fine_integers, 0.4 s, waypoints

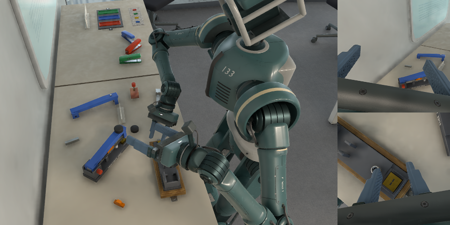R 334 -53 885, 34 38 -86, 75 -66 0, 43. L 402 230 1222, 68 -73 -7, -69 -61 -38, 110. Base. Camera 449 821 1860, -13 -71 -69, -98 18 0
33426,-5273,88516,-25862,-11693,-7138,4279,40165,22986,122245,17365,-11922,19189,11000,0,0,0

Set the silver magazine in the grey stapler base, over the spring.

34354,-11827,88587,-29215,-5077,-7685,4279,40160,22980,122250,17367,-11923,19190,11000,-12,-3,0
